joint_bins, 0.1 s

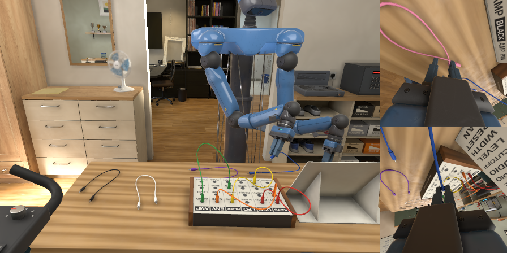R joints -46 27 92 -41 -112 -95, 524 50 972, 45 -41 -79, 80 58 15, 10. L joints 32 2 114 19 -111 15, 426 351 862, 21 -23 -95, 59 -74 31, 29. Torso joints 667. Base. Camera 1521 -324 1469, -94 0 -35, -1 100 1

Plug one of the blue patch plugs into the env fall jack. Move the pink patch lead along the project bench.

129 132 124 133 129 125 1 121 123 130 142 132 156 77 128 128 128 128
